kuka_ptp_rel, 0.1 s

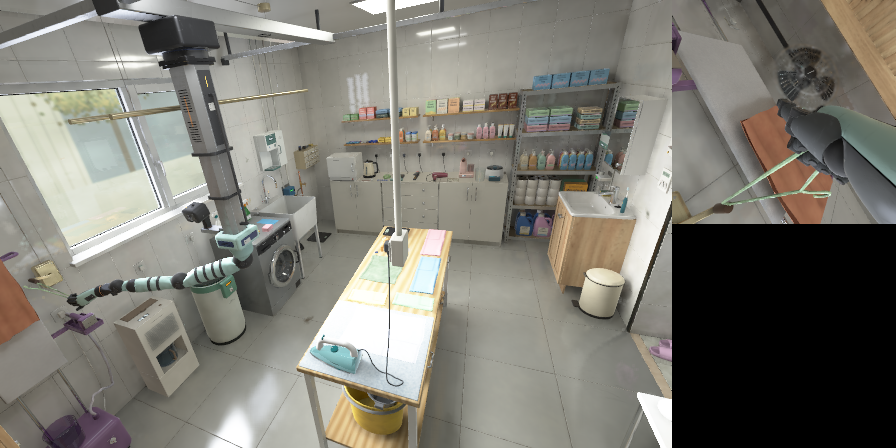R joints -33 74 30 -6 -18 -113, 776 506 1194, 98 9 20, -1 93 -37, 0, tips 59 98 79, 23 56 72, 5 53 76, -12 52 75, -29 49 70. Torso joints 186. Base. Camera -1203 1159 2083, 41 -82 -41, -91 -39 -11

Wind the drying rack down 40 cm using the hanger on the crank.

PTP_REL {A1 0.00, A2 -0.24, A3 0.48, A4 -0.01, A5 -0.25, A6 0.02}
